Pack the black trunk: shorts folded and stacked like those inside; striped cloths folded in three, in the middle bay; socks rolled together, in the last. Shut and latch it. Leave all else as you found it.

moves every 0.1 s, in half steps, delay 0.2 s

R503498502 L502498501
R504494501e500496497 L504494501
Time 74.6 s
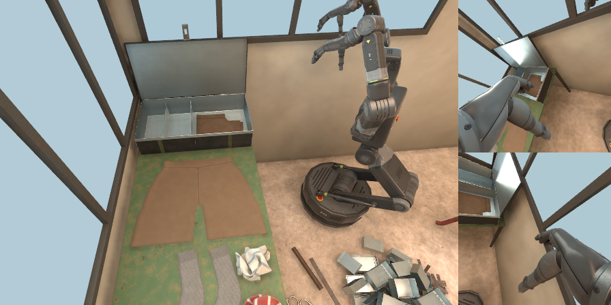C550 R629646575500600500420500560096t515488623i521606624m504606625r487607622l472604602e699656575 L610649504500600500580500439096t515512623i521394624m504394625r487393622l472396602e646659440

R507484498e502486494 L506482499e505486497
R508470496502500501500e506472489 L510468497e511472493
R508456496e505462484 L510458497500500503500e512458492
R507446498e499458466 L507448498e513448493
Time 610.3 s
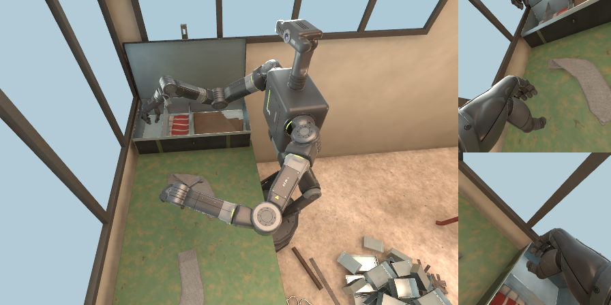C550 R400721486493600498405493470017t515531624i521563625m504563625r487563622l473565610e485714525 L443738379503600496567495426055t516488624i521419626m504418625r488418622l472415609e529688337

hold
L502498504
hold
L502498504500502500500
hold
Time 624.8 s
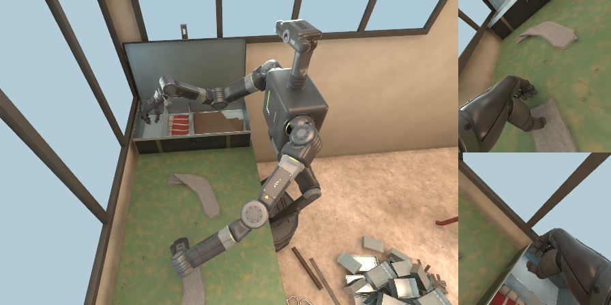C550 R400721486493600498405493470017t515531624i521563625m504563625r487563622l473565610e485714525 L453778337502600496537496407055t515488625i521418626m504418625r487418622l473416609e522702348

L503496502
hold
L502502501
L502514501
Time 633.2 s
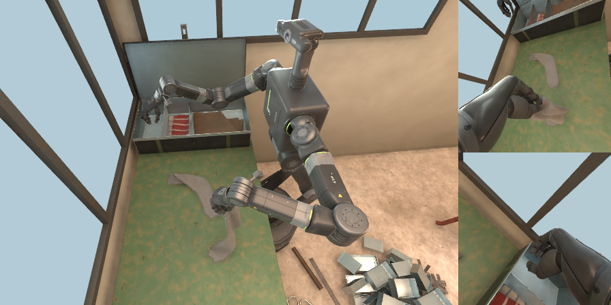C550 R400720486493600498405493470017t515531624i521563625m504563625r487563622l473565610e485714525 L498712360512598487570482431000t516460625i523447626m504452625r487453622l472451609e580667323

L486500568500490500500
L484502572500490500500e444526499
L479504575500490500500e435526502
L474506574500490500500
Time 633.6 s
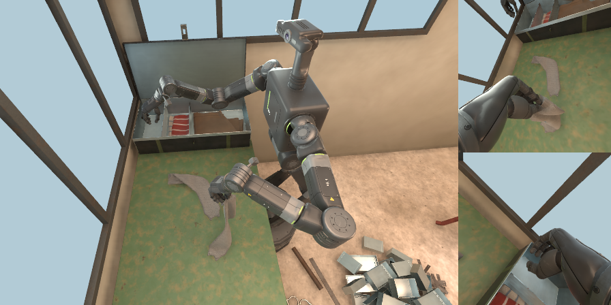C550 R400720486493600498405493470017t515531624i521563625m504563625r487563622l473565610e485714525 L495713373514598489576483437000t516460625i523447626m504452625r487453622l472451609e573671323

L475506564500492500500
L479506549499492502500
L490502528499496502500
hold
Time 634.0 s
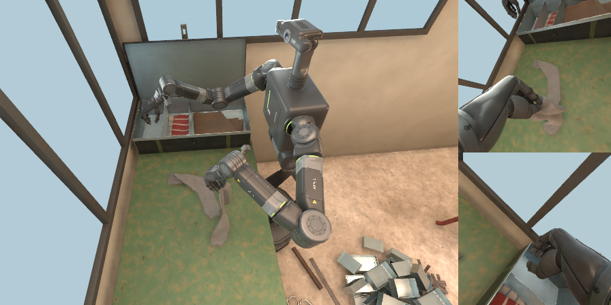C550 R400721486493600498405493470017t515531624i521563625m504563625r487563622l473565610e485714525 L490714387514598490580483442000t516459625i523447626m504452625r487453622l472451609e558677324

hold
hold
hold
hold
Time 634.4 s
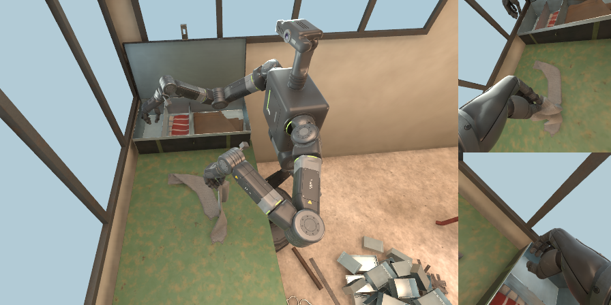C550 R400720486493600498405493470017t515531624i521563625m504563625r487563622l473565610e485714525 L489715389514598490580483443000t516459625i523447626m504452625r487453622l472451609e554678325

hold
hold
hold
hold
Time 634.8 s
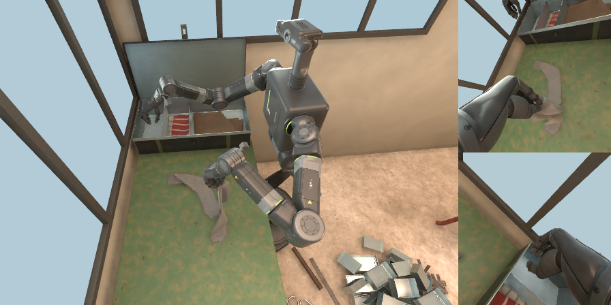C550 R400721486493600498405493470017t515531624i521563625m504563625r487563622l473565610e485714525 L489715389514599490580483443000t516459625i523447626m504452625r487453622l472451609e555678325

hold
hold
hold
hold
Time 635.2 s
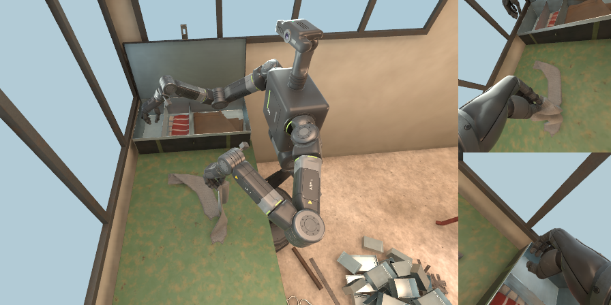C550 R400720486493600498405493470017t515531624i521563625m504563625r487563622l473565610e485714525 L489715389514599490580483443000t516459625i523447626m504452625r487453622l472451609e555678325

hold
hold
hold
hold
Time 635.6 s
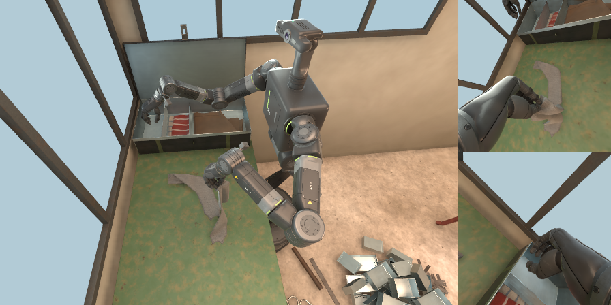C550 R400721486493600498405493470017t515531624i521563625m504563625r487563622l473565610e485714525 L489715389514599490580483443000t516459625i523447626m504452625r487453622l472451609e555678325

hold
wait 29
L497500513500498500500
L490502525498496499500
L484504543498496499500
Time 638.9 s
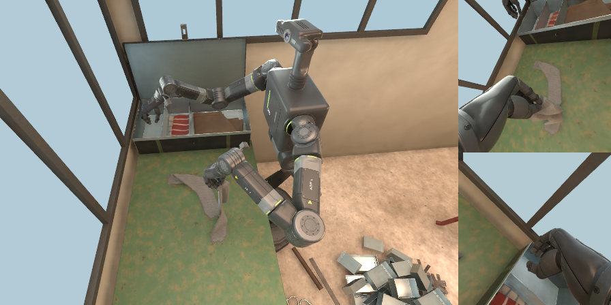C550 R400721486493600498405493470017t515531624i521563625m504563625r487563622l473565610e485714525 L489715389514599490580483443000t516459625i523447626m504452625r487453622l472451609e555678325

L478504554498494499500
L475506560498494499500
L475506560498494499500
L475508557498494499500
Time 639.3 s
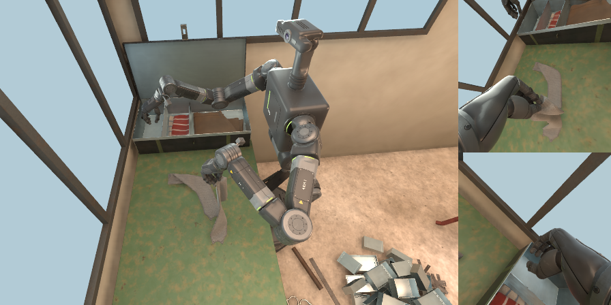C550 R400721486493600498405493470017t515531624i521563625m504563625r487563622l473565610e485714525 L486716396515598490582482446000t516459625i523447626m504452625r487453622l472451609e545682328

L474508556498494499500
L472508554498494499500
L472508554498494499500
L470508553498494499500
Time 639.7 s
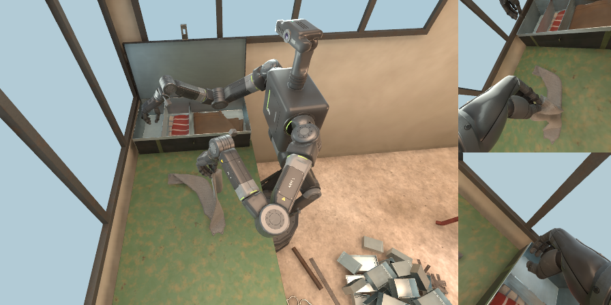C550 R400721486493600498405493470017t515531624i521563625m504563625r487563622l473565610e485714525 L480718407517598490584480449000t515459625i523447626m504452625r487453622l472451609e531686335

L469508555498494499500
L468508553498494499500
L469508552498494499500
L467508551498494499500e454500548
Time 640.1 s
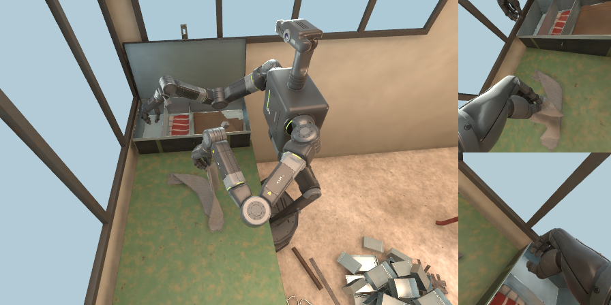C550 R400721486493600498405493470017t515531624i521563625m504563625r487563622l473565610e485714525 L473720418519598490586478453000t515459625i523447626m504452625r487453622l472451609e519689344

L467508548498494499500e458498546
L472506539
L480506528500496500500
L490502515
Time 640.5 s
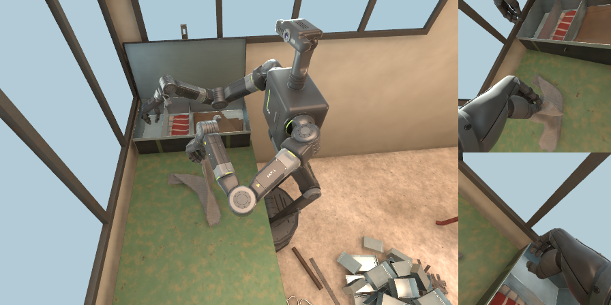C550 R400721486493600498405493470017t515531624i521563625m504563625r487563622l473565610e485714525 L466722429521597489587476457000t515459625i523447626m504452625r487453622l472451609e509689354

hold
hold
hold
hold
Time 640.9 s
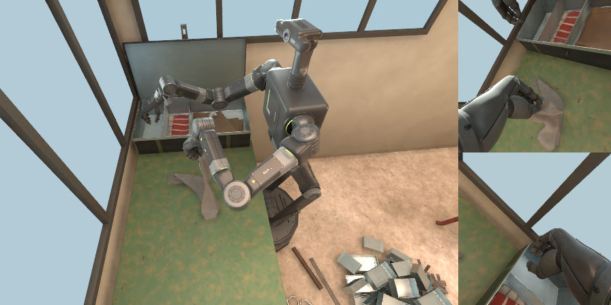C550 R400721486493600498405493470017t515531624i521563625m504563625r487563622l473565610e485714525 L463723433522597489588476459000t515459625i523447626m504452625r487453622l472451609e506690358

hold
L504498498
hold
hold
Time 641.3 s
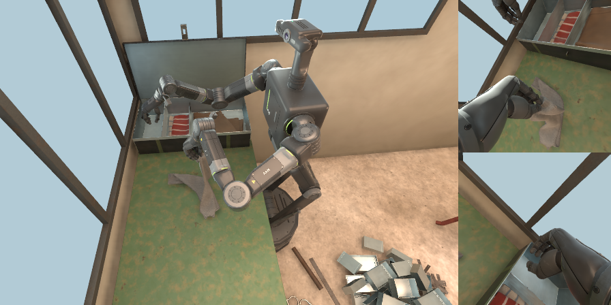C550 R400721486493600498405493470017t515531624i521563625m504563625r487563622l473565610e485714525 L463723433522597490588476459000t515459625i523447626m504452625r487453622l472451609e507690358

hold
hold
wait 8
L499508504500498500500
L497520510
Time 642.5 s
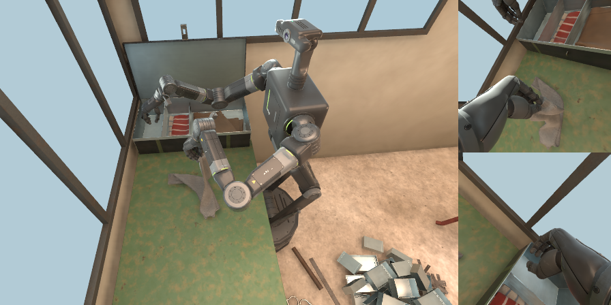C550 R400721486493600498405493470017t515531624i521563625m504563625r487563622l473565610e485714525 L464723432522597490588476459000t515459625i523448626m504452625r487453622l472451609e507690358

L492536517500496500500
L487546520500494500500
L483550518500492500500
L480548515500492500500
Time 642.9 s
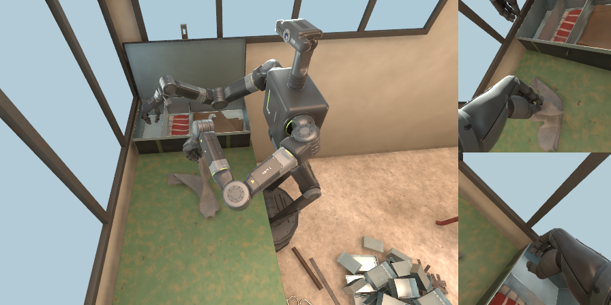C550 R400721486493600498405493470017t515531624i521563625m504563625r487563622l473565610e485714525 L462728435522597490589476461000t515459625i523448626m504452625r487453622l472451609e506692360

L478544511500494500500
L475542508500494500500
L469540506500494503500
L465538503500494503500
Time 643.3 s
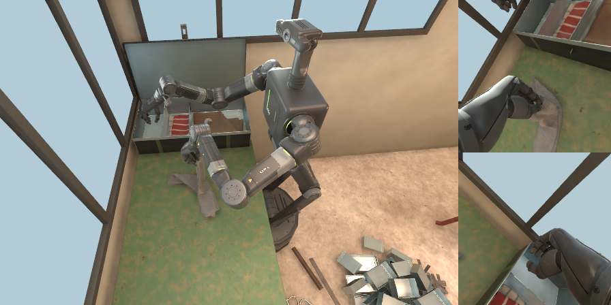C550 R400721486493600498405493470017t515531624i521563625m504563625r487563622l473565610e485714525 L458738438524597491590475465000t515459625i523448626m504452625r487453622l472451609e505697364

L460538502
L457538499500496500500
L456536501500494500500
L457534499500494503500
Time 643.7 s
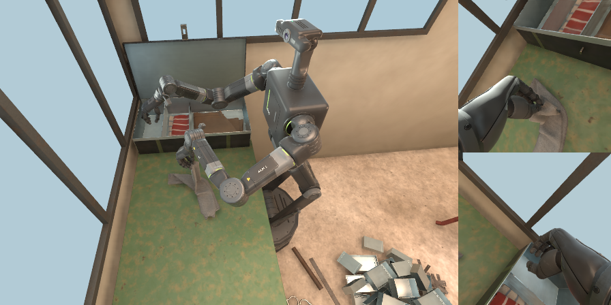C550 R400721486493600498405493470017t515531624i521563625m504563625r487563622l473565610e485714525 L450747438523597492591475468000t515459625i523448626m504452625r487453622l472451609e505700368

L460536502500494503500
L462538500
L463540501500496500500e489504530
L462540500500494500500
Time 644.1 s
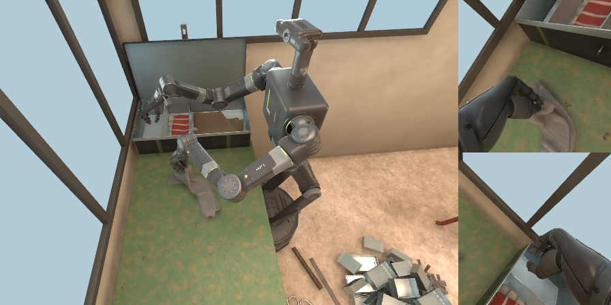C550 R400721486493600498405493470017t515531624i521563625m504563625r487563622l473565610e485714525 L441755439524597493593475472000t515459625i523448626m504452625r487453622l472451609e503702373

L462538500500494503500
L463538501500496503500
L466540501500496500500
L468542502500494500500
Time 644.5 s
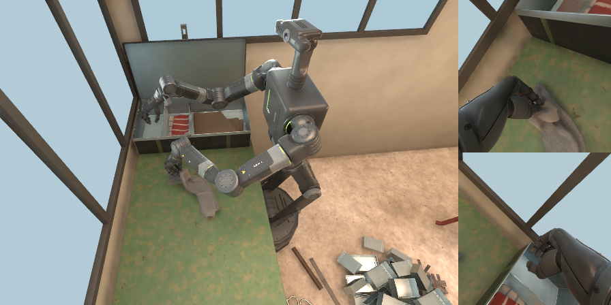C550 R400721486493600498405493470017t515531624i521563625m504563625r487563622l473565610e485714525 L432764439524597494594475475000t515459625i523448626m504452625r487453622l472451609e501704380

L470544502500494500500
L473544502500496500500
L478538503500496500500
L486528502
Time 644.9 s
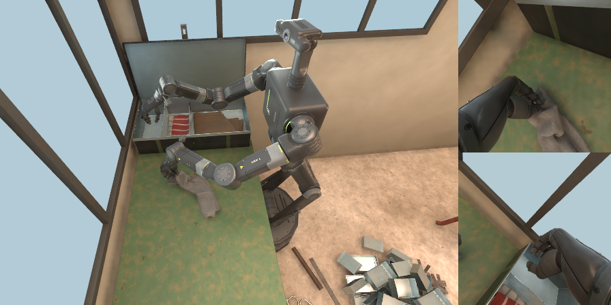C550 R400721486493600498405493470017t515531624i521563625m504563625r487563622l473565610e485714525 L425773439525597494594474478000t515459625i523448626m504452625r487453622l472451609e499705389

L493512499
hold
hold
hold
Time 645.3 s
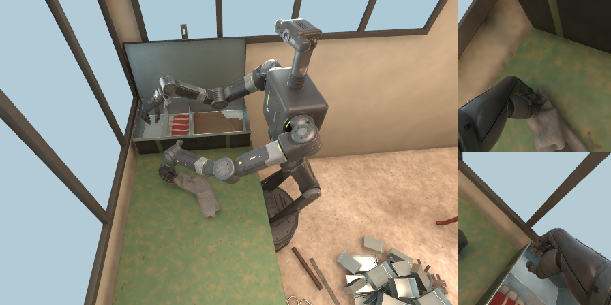C550 R400721486493600498405493470017t515531624i521563625m504563625r487563622l473565610e485714525 L422778440526597495594474479000t515459625i523448626m504452625r487453622l472451609e498706397

hold
L495498503500498503500
L487498507501498506500
L481498511501496508500
L483498509501496508500e494488521
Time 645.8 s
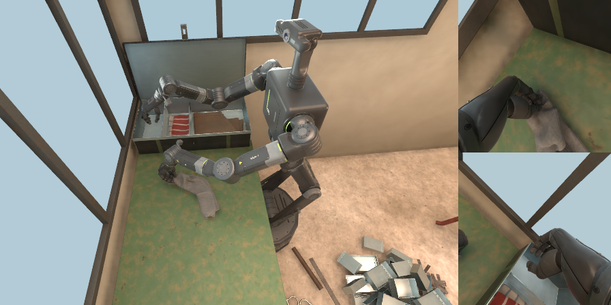C550 R400721486493600498405493470017t515531624i521563625m504563625r487563622l473565610e485714525 L422778440525597495595475480000t515459625i523448626m504452625r487453622l472451609e498706397

L481498511503496510500e491486521
L483498509503498510500e491490521
L489498504
hold
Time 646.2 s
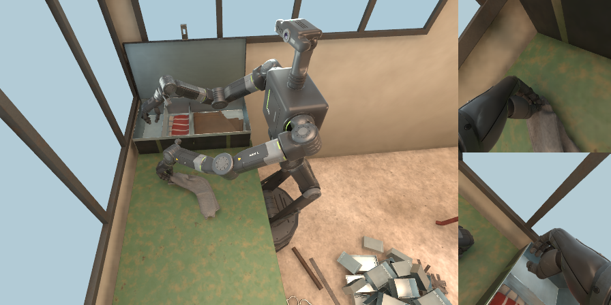C550 R400721486493600498405493470017t515531624i521563625m504563625r487563622l473565610e485714525 L417778443519598496596480482000t515459625i523448626m504451625r487453622l472451609e497704401

L503496500
hold
hold
hold
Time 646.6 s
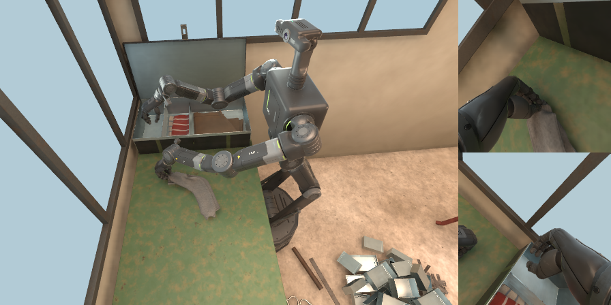C550 R400721486493600498405493470017t515531624i521563625m504563625r487563622l473565610e485714525 L415778443517598497597483482000t515459625i523448626m504451625r487453622l472451609e497704403

Lt505460477i496522489m502510494r500499500
L501496498t503474488i497510495m501500498r499491501l497492502
L498494499t501506498i499487500m500485500r499476502l497479503
L498492499t501527500i499475500m500469501r498469501l500467500
L500490497t501535500i500471499m501470500r500475499l502474498
L500488497t500526500i500481499m501481499r502487498
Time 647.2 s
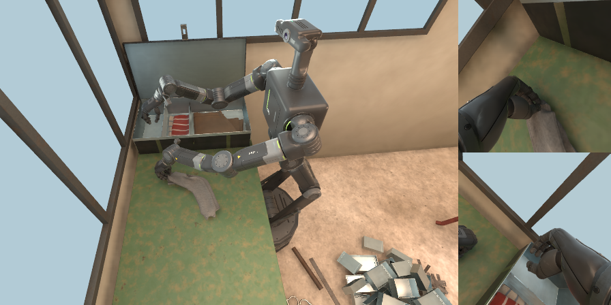C550 R400721486493600498405493470017t515531624i521563625m504563625r487563622l473565610e485714525 L415778443517598497597483482000t514458624i521444626m503446625r486443623l470442611e497704403

L501488496t499510499m501493499r502494498l502494499
L502488497500498503500i500499500r501497499
L504486495501498506500
L505482497502498507500
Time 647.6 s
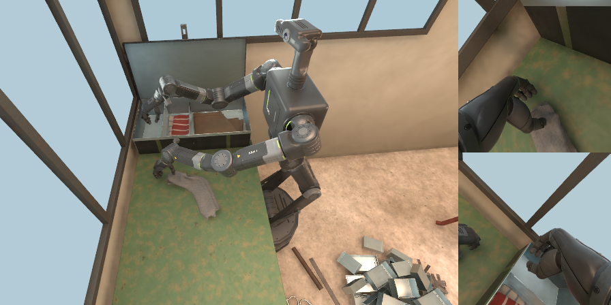C550 R400721486493600498405493470017t515531624i521563625m504563625r487563622l473565610e485714525 L414777443517598497597483482059t515490624i521417625m504417625r487418622l472415609e496703403

L505482497502498507500
L505482497502496507500
L504484495501496508500
L505484497501498508500
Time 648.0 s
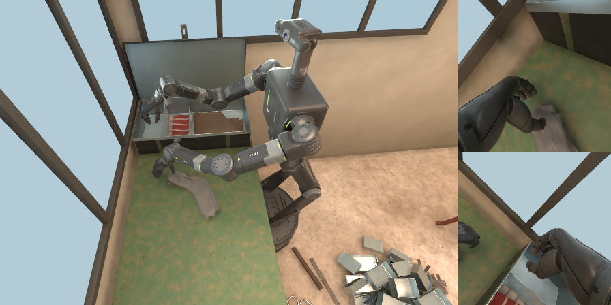C550 R400721486493600498405493470017t515531624i521563625m504563625r487563622l473565610e485714525 L415774443513599498598487484059t515490624i521417625m504417625r487416621l473414609e497703398

L505486497
L505488497500500503500
L502492497
hold
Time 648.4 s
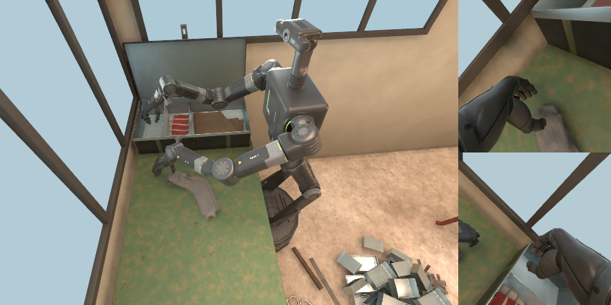C550 R400721486493600498405493470017t515531624i521563625m504563625r487563622l473565610e485714525 L415771442508600499599492485059t515490624i521417625m504417625r487416621l473414609e497703393

hold
hold
L504504495
L506510492
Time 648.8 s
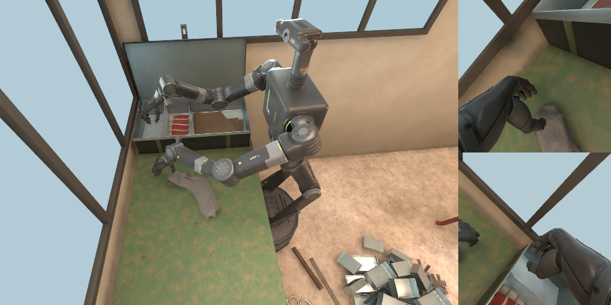C550 R400721486493600498405493470017t515531624i521563625m504563625r487563622l473565610e485714525 L415770442507600499599493485059t515490624i521417625m504417625r487416621l473414609e497703392

L507518488501498498500
L507524488
L507528488500500497500
L506526492
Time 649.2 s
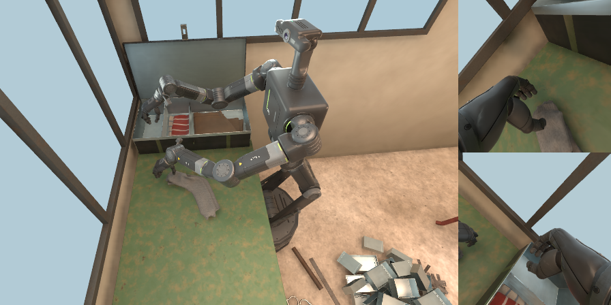C550 R400721486493600498405493470017t515531624i521563625m504563625r487563622l473565610e485714525 L415773441508600499599492486059t515490624i521417625m504417625r487416621l473414609e498704392

L505526494
L502528497
L502524497500500500500
L503516500
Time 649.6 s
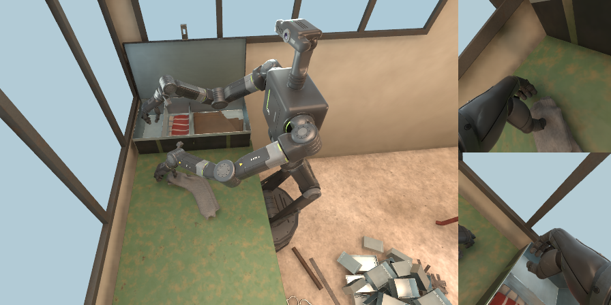C550 R400721486493600498405493470017t515531624i521563625m504563625r487563622l473565610e485714525 L416780439509600499599491486059t515490624i521417625m504417625r487416621l473414609e499707393

L503506500
Lt500499500
hold
hold
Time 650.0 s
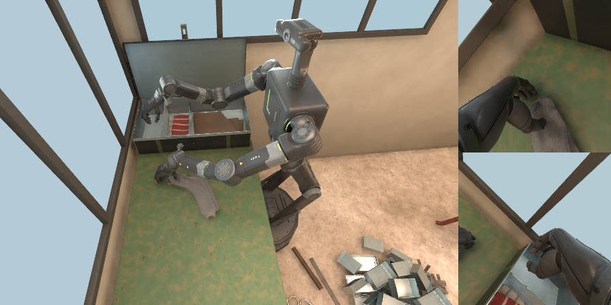C550 R400721486493600498405493470017t515531624i521563625m504563625r487563622l473565610e485714525 L416782439509600499599491486058t515490624i521418625m504417625r487416621l473414609e499708396

Li500498500
Lt501499501
hold
Lm500500501
Li500497500
hold
Lt500497500i500503501m500503501r500503500l500502500
L507504498500500497500i500505500m500505500r500505500l500504500
L510504497498500496500t500496500m500505500r500505500l500504500
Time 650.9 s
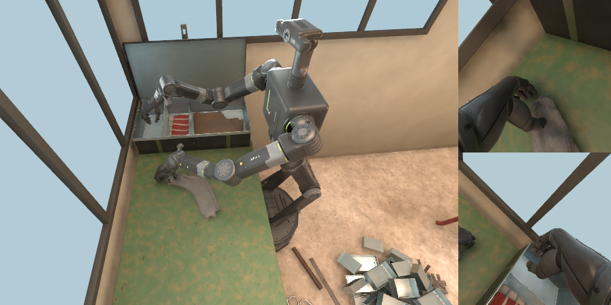C550 R400721486493600498405493470017t515531624i521563625m504563625r487563622l473565610e485714525 L416782439508600499599492486058t515489625i521416625m504417625r487416621l473414609e499708396

L512504497499500494500t500496500i500504500m500505500r500505500l500504500
L514504496t500496499i500505500m500505500r500505500l500504500
L514504496499500494500t500496499m500505500r500505500l500504500
L514504496t500496500m500505500r500505500l500504500
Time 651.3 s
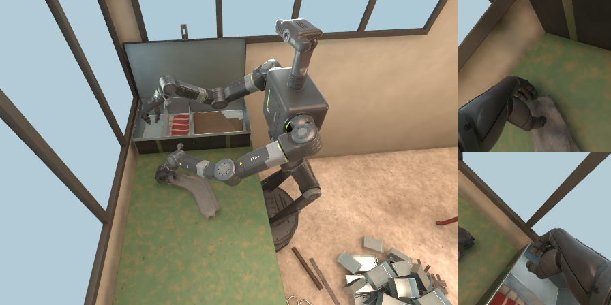C550 R400721486493600498405493470017t515531624i521563625m504563625r487563622l473565610e485714525 L416782439509600499598490485051t515486625i521418625m504422625r487422621l473419609e499708396

L512504497499500494500t500496500i500505500m500505500r500505500l500504500
L512504497499500494500t500496500i500505500m500505500r500505500l500504500
L512506497498498493500t500496500m500505500r500504500l500504500
L514506496498500493500t500496500i500505500m500505500r500504500l500504500
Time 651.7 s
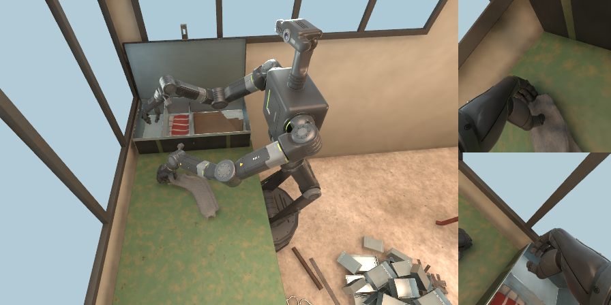C550 R400721486493600498405493470017t515531624i521563625m504563625r487563622l473565610e485714525 L417782439511599499598489485041t515481624i521421625m504429625r487428621l473424609e500708395

L514506496498500493500t500496500i500505500m500505500r500504500l500504500
L514506496499500492500t500496500m500505500r500504500l500505500
L514506496497500490500t500496500i500505500m500505500r500504500l500505500
L514506496497500490500t500496500i500505500m500506500r500504500l500505500
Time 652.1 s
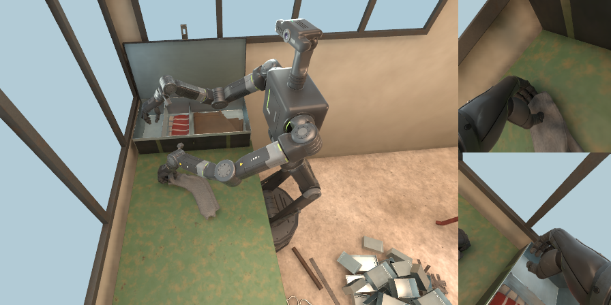C550 R400721486493600498405493470017t515531624i521563625m504563625r487563622l473565610e485714525 L419782439514599498598486486032t515477624i521424625m504435625r487434621l473429609e499708395

L512506497496500489500t500495500i500505500m500506500r500504500l500506500
L512508497497500488500t500495500i500505500m500506500r500504500l500506500
L512508497497500485500t500495500i500505500m500506500r500505500l500506500
L512508494497500485500t499495500i500504500m500506499r500505500l500506500
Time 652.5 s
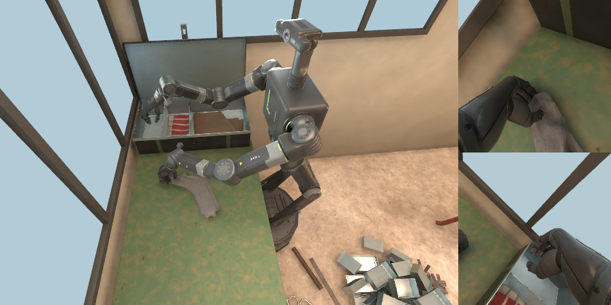C550 R400721486493600498405493470017t515531624i521563625m504563625r487563622l473565610e485714525 L420782439519598497597481486022t515472624i521428625m504442626r487439621l472436609e499707396

L512508494497500488500t499495500i500504500m500506499r500505500l500506500
L511506496499500492500t500495500i500503501m500506500r500505500l500506500
Lt500494500i500503501m500505500r500505500l500506500
Lt500493499i500503500r500505500l501505500
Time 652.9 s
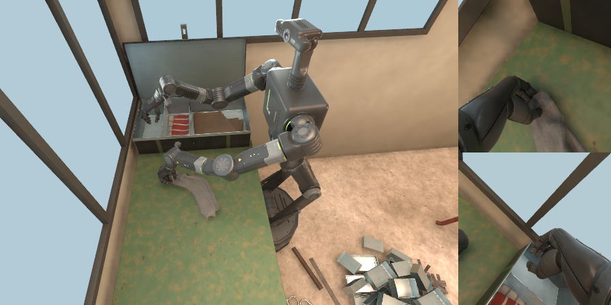C550 R400721486493600498405493470017t515531624i521563625m504563625r487563622l473565610e485714525 L421782439526596496595473486010t515467625i521434625m504449625r487445621l472444610e498706400

L508506496t500491499i500505500r500505500
Lt500495499
Li500503501
Li500505500
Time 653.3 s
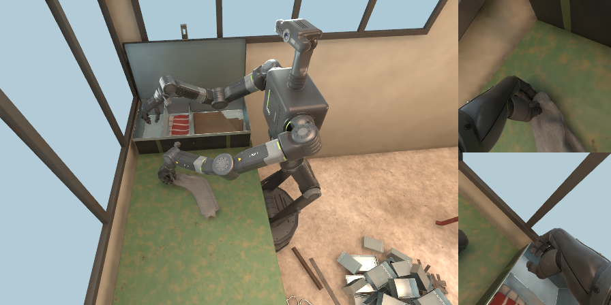C550 R400721486493600498405493470017t515531624i521563625m504563625r487563622l473565610e485714525 L421782439528596496595472486004t515464626i521440625m503450627r487451622l473451610e498705401

Li500506500
Li500507499
Li500507499
Li500507499
